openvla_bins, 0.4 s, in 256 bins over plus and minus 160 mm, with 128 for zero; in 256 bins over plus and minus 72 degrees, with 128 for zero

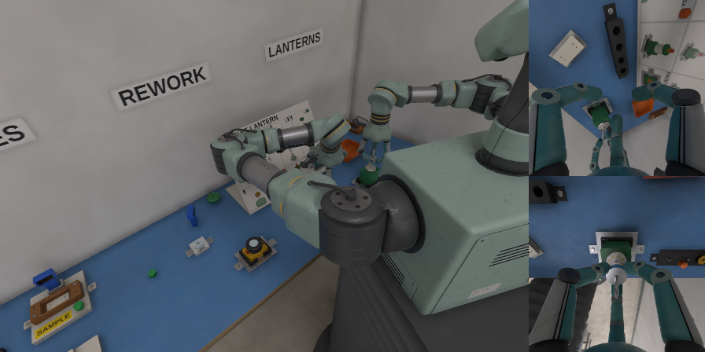R 397 -67 973, 10 77 63, 99 -16 4, 25, tips 0 -20 146, 17 9 147, -19 11 146. L 216 -24 924, 14 44 89, -83 -44 35, 46, tips 0 31 132, 26 -15 133, -27 -15 132. Base. Camera 717, -10 -77 -63

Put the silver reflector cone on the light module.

128 129 129 128 128 128 19 128 122 130 137 134 133 121 132 131 128 128 128 128 128 128 82 128 128 128 128 128 128 128 128 128 128 128 128
